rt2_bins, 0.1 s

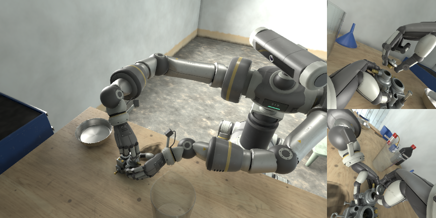R 715 -392 98, 2 3 -100, 54 84 4, 15, tips 13 27 104, 20 55 105, 5 53 105, -8 35 51, -18 33 47. L 711 -397 42, 10 -93 -34, -99 -10 -1, 55, tips 13 -13 104, 17 -80 104, 3 -80 104, -11 -70 102, -23 -72 92. Camera 1094 -89 669, -70 -35 -62, -46 89 2

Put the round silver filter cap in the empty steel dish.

0 128 128 131 128 128 128 210 128 128 128 128 128 128 128 128 128 128 128 128 128 128 128 128 128 128 128 128 128 129 128 128 128 128 128 128 128 128 128 128 128 128 128 128 128
